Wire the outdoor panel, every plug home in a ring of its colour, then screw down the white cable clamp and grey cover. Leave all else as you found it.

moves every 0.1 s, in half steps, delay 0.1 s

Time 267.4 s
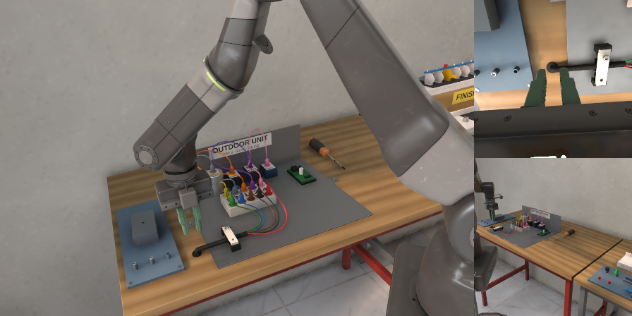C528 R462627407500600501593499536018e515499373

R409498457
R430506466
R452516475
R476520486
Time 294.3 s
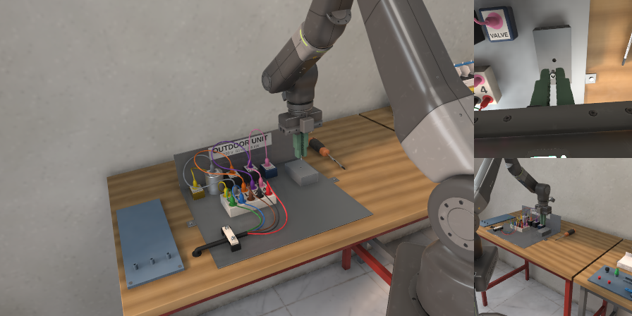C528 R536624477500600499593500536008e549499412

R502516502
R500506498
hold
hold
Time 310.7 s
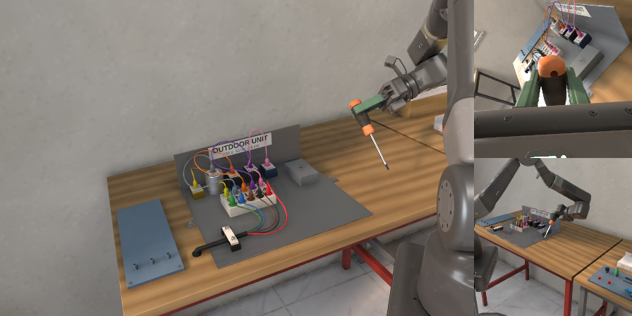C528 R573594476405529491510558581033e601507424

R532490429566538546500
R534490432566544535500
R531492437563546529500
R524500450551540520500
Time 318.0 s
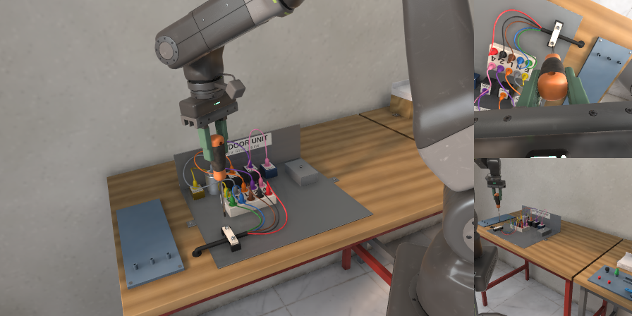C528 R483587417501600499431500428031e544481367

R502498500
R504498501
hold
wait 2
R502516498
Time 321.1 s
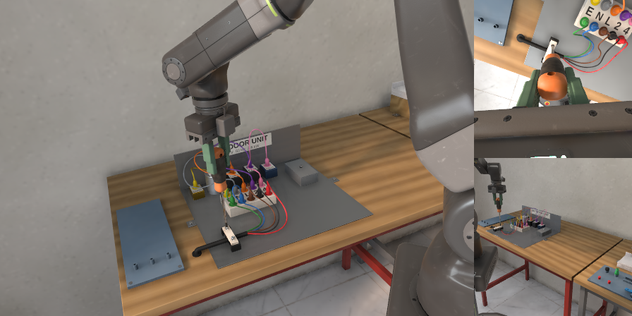C528 R483595417499600501574500568031e542483369

R502504500500620500500
R502504500500620498500
R502504498500620498500
R502504498500620498500
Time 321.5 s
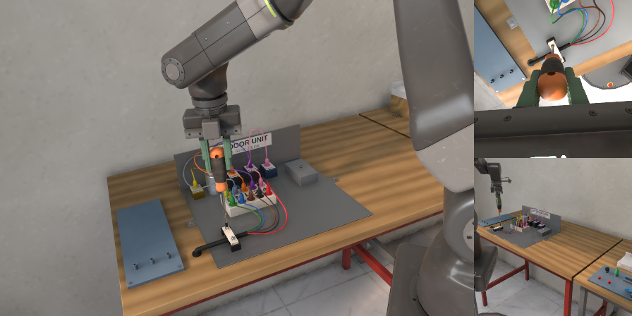C528 R483595418500600501599500486031e541483369

R502504498500620500500
R502504498500620500500
R502504498500620500500
R502504498500620500500
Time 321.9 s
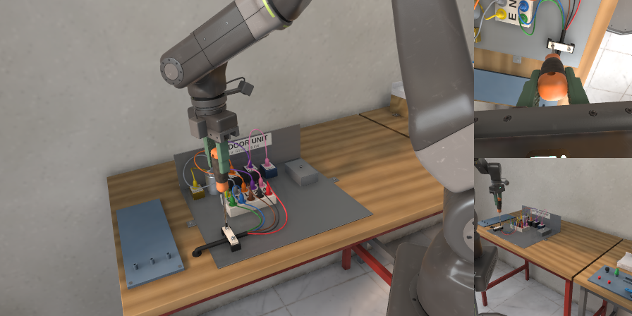C528 R483595418501600500562499421031e541483369

R502504498500612500500
R502504498500572500500
hold
hold
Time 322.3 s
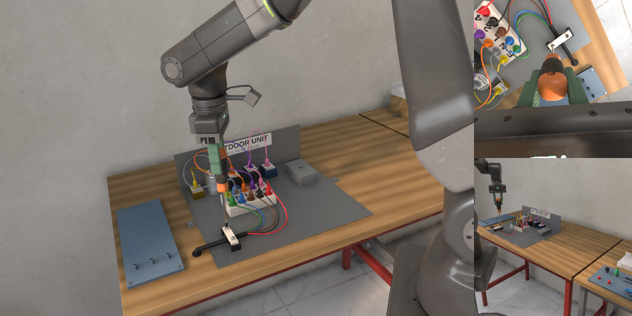C528 R483595417501600499482499402031e541483369

hold
R502496498500490498500
R502488498500472498500
R502486498500436500500
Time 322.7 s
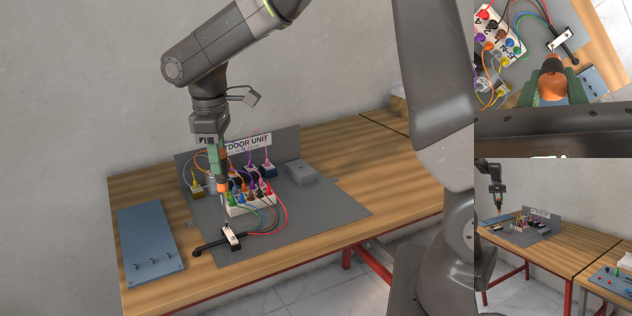C528 R483595417501600499483499402031e541483369

R502492500500404500500
R502498500500388500500
R500498498500386500500
R500498498500386500500
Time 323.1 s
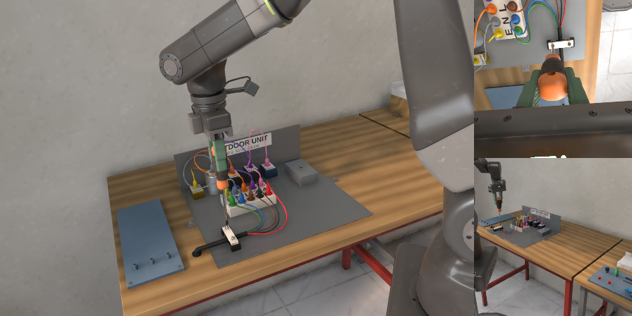C528 R483593418502600500544499410031e542483369

R502498498500384500500
R502498498500384500500
R502498500500386500500
R502498500500386500500
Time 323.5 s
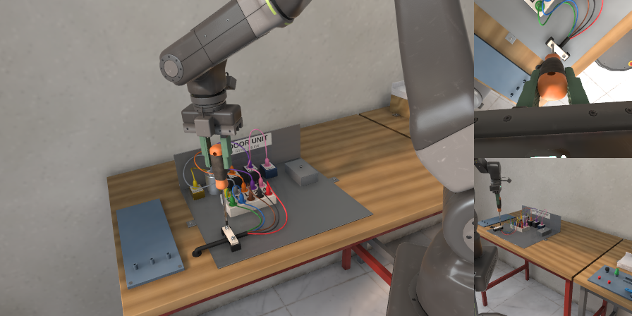C528 R483593417501600501596499474031e542482368

R502500498500384500500
R500498498500384500500
R500498498500386500500
R500498500500386500500
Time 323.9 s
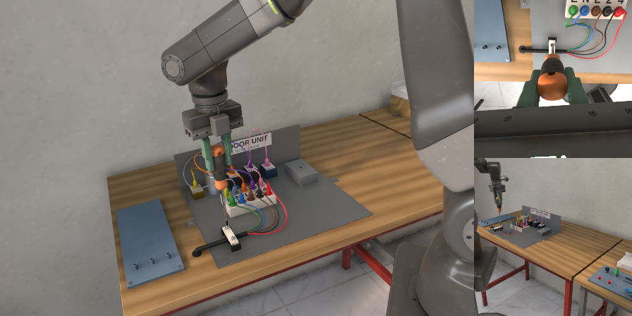C528 R483593418500600501583499555031e542482368

R502498498500384500500
R502498498500384500500
R502498498502384500500
R502498500502386500500
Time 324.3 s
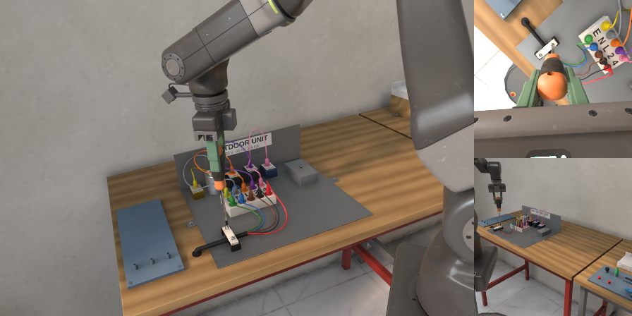C528 R483593417499600500513500599031e543482368

R500498498500386500500
R500498498500384500500
R502500498500384500500
R502508498500384500500
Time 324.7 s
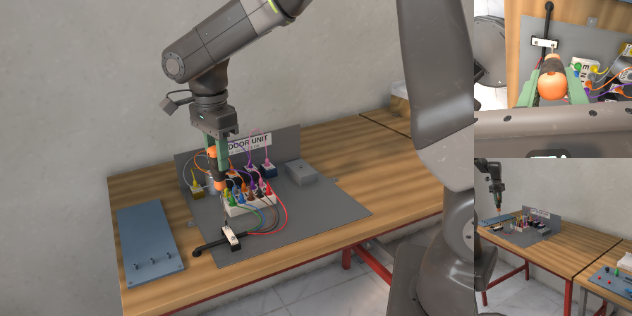C528 R483593417499600500434499575031e542482368

R502514498500392500500
R502510500500432500500
R502504500
hold
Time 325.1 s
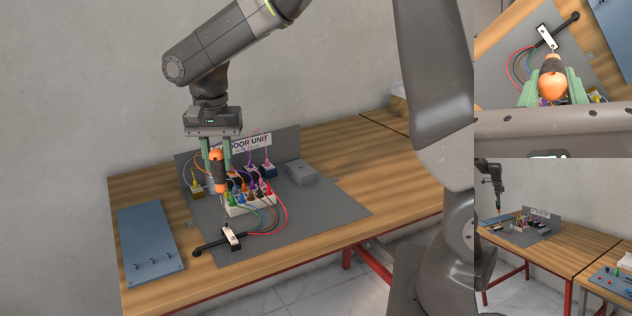C528 R483595417499600499401499513031e541483369

R502504498
R502504498502508500500
R502504498502548500500
R502504500500594500500
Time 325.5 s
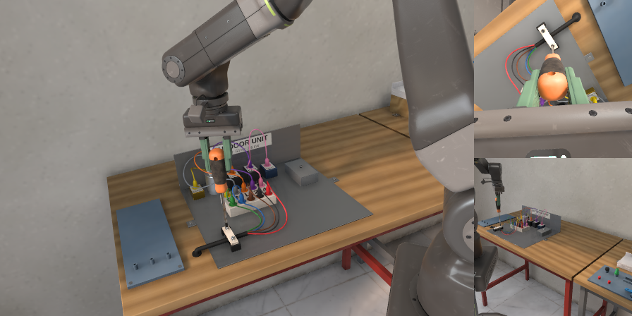C528 R483595417499600499401499514031e541483369

R502504500500616500500
R502504500500620500500
R502504500500620500500
R502504500500620498500
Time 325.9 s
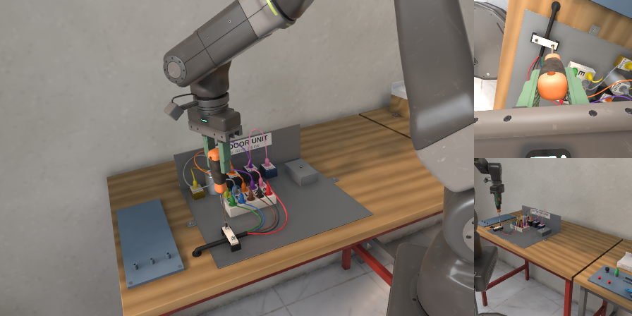C528 R483595417498600499437499578031e542482369

R502504500500620498500
R502504500500620498500
R502504498500620500500
R502504498500620500500
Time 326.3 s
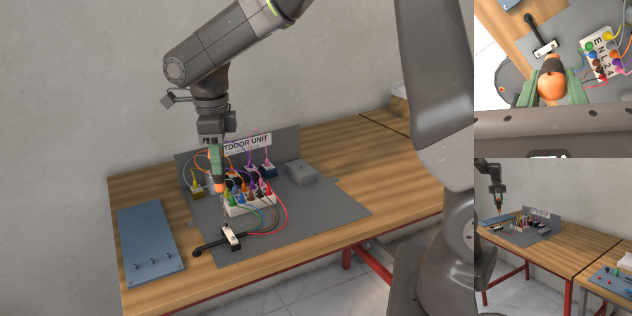C528 R483595418499600500519500598031e542483369

R502504498500622500500
R502504498500622498500
R502504498500620498500
R502504498500620500500
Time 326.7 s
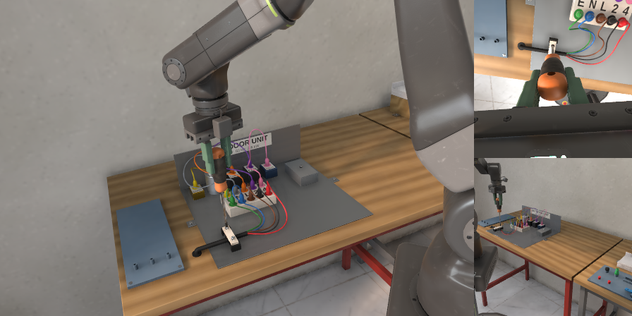C528 R483595417500600501588500548031e541483369

R502504498500620500500
R502504500500620500500
R502504500500620500500
R502504498500620500500
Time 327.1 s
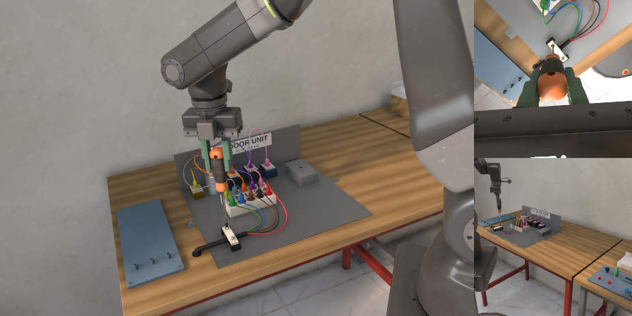C528 R483595417501600501593500464031e541483369

R502504498500620500500
R502504498500622500500
R502504498500622500500
R502504498500612500500
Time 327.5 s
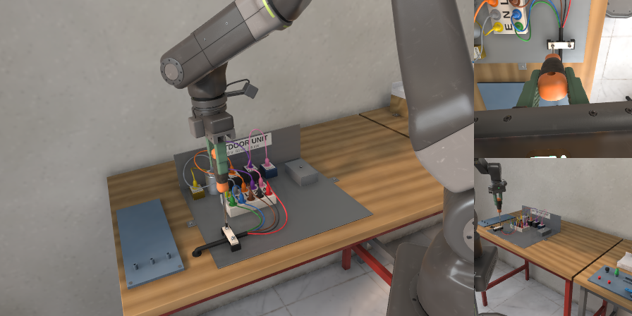C528 R483595418501600500533499405031e541483369

R502504498500572500500
hold
hold
hold
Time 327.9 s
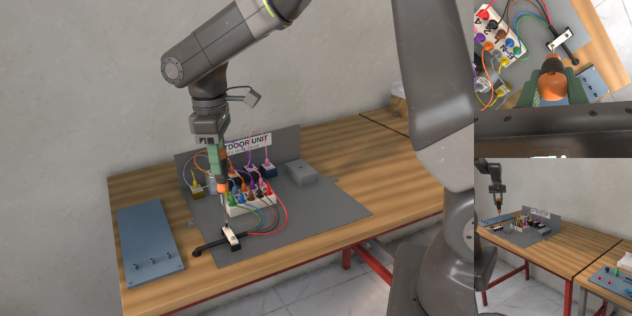C528 R483595417501600499481499402031e541483369

R502496498500492500500
R502488498500474500500
R502486500500438500500
R500492500500404500500
